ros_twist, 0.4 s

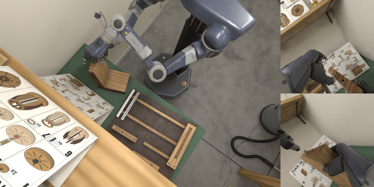R 585 -126 1112, 72 65 -24, 67 -75 0, 22, tips 16 27 124, 22 64 126, 4 65 126, -13 65 121, -27 64 109. L 608 -95 1241, 37 -4 -93, -92 -18 -36, 47, tips 16 -8 125, 14 -97 126, 6 -43 74, -10 -40 66, -22 -38 60. Base. Camera 632 376 2103, -14 -20 -97, -82 57 0

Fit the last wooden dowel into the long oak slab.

right_twist: {linear: {x: 0.000, y: 0.000, z: 0.000}, angular: {x: 0.00, y: 0.00, z: 0.00}}
right_gripper: {position: 0.007}
right_thumb: {thumb_x: 0.000, thumb_y: 0.000, thumb_z: 0.000}
right_index: {index_x: 0.000, index_y: 0.000, index_z: 0.000}
right_middle: {middle_x: 0.000, middle_y: 0.000, middle_z: 0.000}
right_ring: {ring_x: 0.000, ring_y: 0.000, ring_z: 0.000}
right_little: {little_x: 0.000, little_y: 0.000, little_z: 0.000}
left_twist: {linear: {x: 0.000, y: 0.000, z: 0.000}, angular: {x: 0.00, y: 0.00, z: 0.00}}
left_gripper: {position: 0.070}
left_thumb: {thumb_x: 0.001, thumb_y: 0.004, thumb_z: -0.002}
left_index: {index_x: 0.000, index_y: 0.000, index_z: 0.000}
left_middle: {middle_x: 0.000, middle_y: 0.000, middle_z: 0.000}
left_ring: {ring_x: 0.000, ring_y: 0.000, ring_z: 0.000}
left_little: {little_x: 0.000, little_y: -0.003, little_z: 0.000}
cmd_vel: {linear: {x: 0.000, y: 0.000}, angular: {z: 0.000}}
